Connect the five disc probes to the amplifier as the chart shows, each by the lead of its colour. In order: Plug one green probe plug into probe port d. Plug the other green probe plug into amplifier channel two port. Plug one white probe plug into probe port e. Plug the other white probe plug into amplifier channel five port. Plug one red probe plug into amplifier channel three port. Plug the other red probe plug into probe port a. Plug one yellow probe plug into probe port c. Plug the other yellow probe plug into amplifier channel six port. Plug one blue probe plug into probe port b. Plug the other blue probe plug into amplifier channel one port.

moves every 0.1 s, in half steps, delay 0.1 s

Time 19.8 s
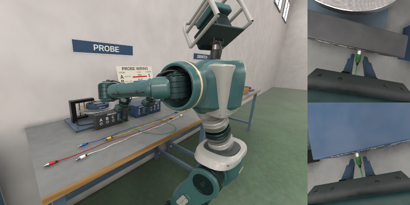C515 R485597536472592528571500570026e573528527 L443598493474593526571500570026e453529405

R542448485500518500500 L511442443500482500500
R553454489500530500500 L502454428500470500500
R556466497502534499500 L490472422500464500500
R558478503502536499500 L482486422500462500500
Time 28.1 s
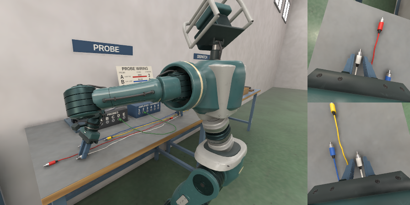C515 R561606546529592528570500428026e615529534 L420607395472591470427500568026e455526345

hold
R500500500
hold
R500500500500500500474 L500500500500500500474
hold
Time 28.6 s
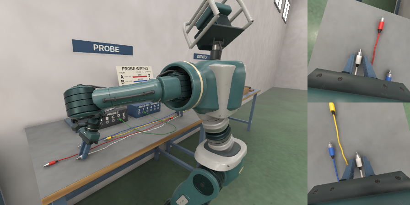C515 R561607546529592528570500428026e615529534 L420607395472591470427500568026e455526345

R500500500
hold
hold
hold
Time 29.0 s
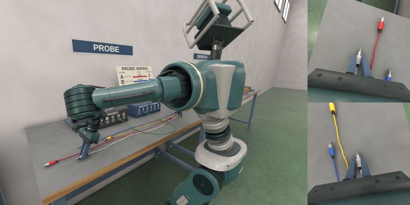C515 R561607546529592528570500428013e615529534 L420607395472591470427500568014e455526345

R500498500 L500498500
R499492498 L501490502
R496482495 L505478506
R492466493 L510458513
R485450491500498500500 L516440520
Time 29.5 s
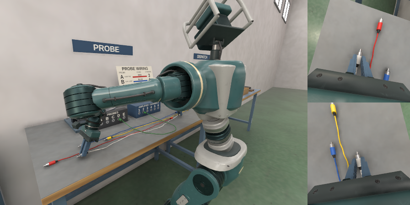C515 R560604545529592528570500428013e615528534 L421604396472591470427500568014e455526345

R479438489500490500500 L528432536500504500500
R474434490500480500500 L538430552500508500500e487480525
R474442493500474500500 L543438565500516500500e484484535
R474454495500470500500 L544448572499528498500e482488542
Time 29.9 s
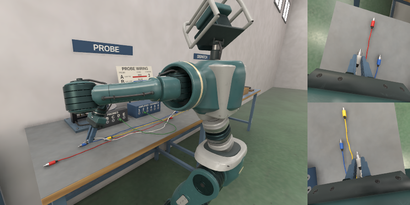C515 R556591543525592531577500436013e614524535 L428589405470591472430499572014e454522347

R472460497502468499500 L544462572499534498500
R471460495502468499500e490478503 L544468572500536500500
R469462496499468498500e490474500 L544474572500536500500
R469464496499468498500 L542474574500536500500
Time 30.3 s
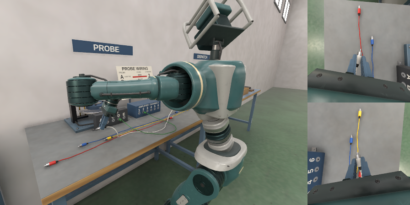C515 R549581542518591536590500456013e613519535 L437581421465591480451500587014e450520356

R468466497500468500500 L542474574500536500500
R465464497501466502500 L544474572500536500500
R465466497500468500500 L544474572500536500500
R463468498500468500500 L545474574500536500500
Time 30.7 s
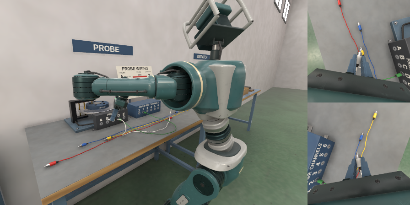C515 R542574541508591540598500480013e611515535 L447575437461591490476500597014e448518369

R460474501498468501500 L544476572500536500500
R457478503498468501500 L544476572500536500500
R454488506500468500500 L545474574500536500500
R452500510501468502500 L545474574500536500500
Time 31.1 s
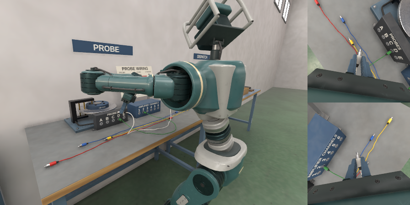C515 R533568542498592540600500504013e608513535 L457570453459591501504501600014e447516382

R456514512501466502500 L544478575503536500500
R461524512500466500500 L540484578503536500500
R468532515500468500500 L534498580500538500500
R471538515500468500500 L526512582500538500500
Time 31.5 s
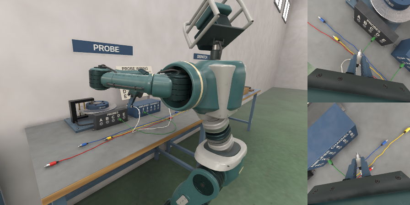C515 R524572545489592538596500529013e604514535 L466565469461591513531500595014e449514396

R475540514500468500500 L512534577500536500500
R480540513500468500500 L497550568500536500500
R480540513500468503500 L483564556503536500500
R481542512498468501500 L474572548503536500500
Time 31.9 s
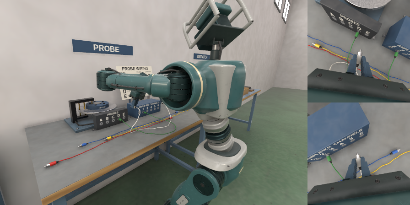C515 R519581548480592534586500551013e604518535 L468574486466592522556501583013e452517406

R480548516500468500500 L466580541500528500500
R478554517500472500500 L462584540500520500500
R479554519500482500500 L464580536
R481550518 L470566526
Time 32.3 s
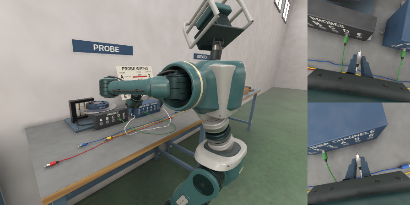C515 R514592552473592529573500569013e603523535 L461591495471592528571500571013e454526409

R487536513 L478546517
R492522506 L485528510501500502500
R495508504501500502500 L494512505
hold
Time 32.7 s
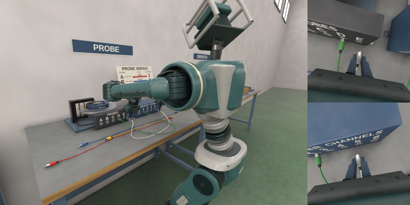C515 R512599554472592529572500570013e599527535 L457600499471591529571500571014e456531412

hold
hold
R502500503 L498500497
R502500506 L493500498
R501500512 L489500499
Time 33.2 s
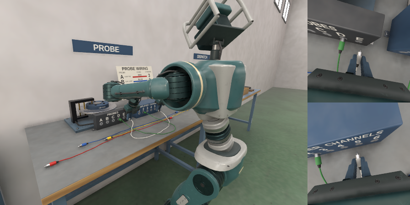C515 R512599554472592529572500570013e599527534 L457600498471591529571500571014e456531412

R501500517 L486500501
R496500518499500498500 L484500502
R492500516 L485498507
R493500511 L489498506
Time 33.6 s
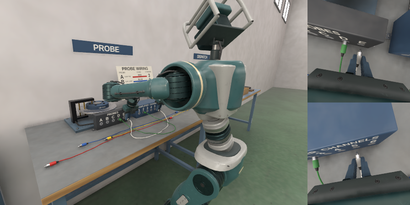C515 R512599558472592528572500570013e598527534 L454600499471591529571500571014e456531411

R495500507 L494500505
R495500507 L495500507
R493500508 L493500508
R491500507 L490500510
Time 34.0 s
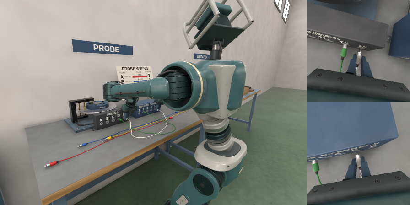C515 R510599560473592528572500570013e597528534 L452600500471591529571500571014e456531412

R487500513 L487500513
R484500518 L484500515
R480500520 L482500519
R482502519 L482500519
